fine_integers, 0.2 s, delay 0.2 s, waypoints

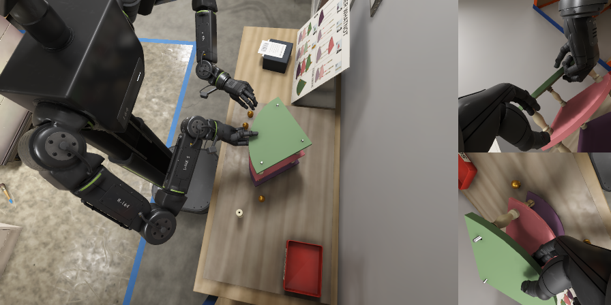R 462 -1 234, 97 26 5, 5 1 -100, 23, tips 12 21 105, 20 57 105, 5 57 105, -8 34 51, -18 34 46. L 426 129 197, 66 -33 -68, -60 31 -74, 35, tips 13 -16 105, 20 -63 106, 5 -64 105, -8 -34 55, -18 -32 50. Base. Camera 491 -308 941, -14 32 -94, 98 17 -8
46243,-115,23415,-12785,9841,-10346,2288,1224,2129,10488,1965,5689,10549,510,5664,10529,-841,3415,5105,-1838,3361,4597,42615,12925,19718,-13311,21647,-9443,3545,1290,-1567,10462,1981,-6342,10553,524,-6401,10495,-808,-3391,5543,-1807,-3243,5013,0,0,0

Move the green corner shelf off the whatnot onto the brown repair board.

46474,-278,23215,-12514,10030,-10679,800,1224,3120,10498,1969,4897,10558,510,4967,10537,-844,3362,5593,-1735,3277,4953,44894,11495,23718,-11507,18905,-12698,3701,1295,-1428,10473,1953,-6372,10583,510,-6448,10534,-799,-3398,5559,-1793,-3242,5022,-46,-53,0
